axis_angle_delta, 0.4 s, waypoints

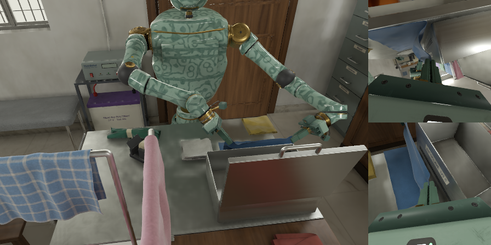R 562 134 105, 35 64 -69, 94 -21 28, 2. L 564 392 103, 33 -87 -37, 87 12 47, 2. Base. Camera 1332 -43 769, -81 0 -59, 2 100 -3

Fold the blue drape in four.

right position: -1.7 -0.1 -0.8; rotation: -0.31 -0.47 0.83 13.6; gripper: 0.3
left position: -1.6 0.1 -0.7; rotation: 0.39 -0.63 -0.67 11.1; gripper: 0.3
base: 0.0 0.0 0.0
